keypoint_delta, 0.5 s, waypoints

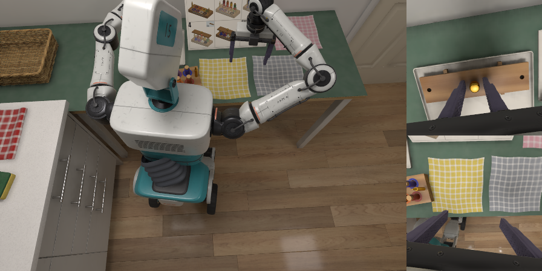R 172 785 686, 0 100 0, 99 0 -12, 128. L -275 962 1022, -1 100 0, 100 1 5, 42. Base. Camera 1002, -2 92 40, 100 2 0

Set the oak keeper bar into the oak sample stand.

R500500500 L500503499470500499530501502 B500500500
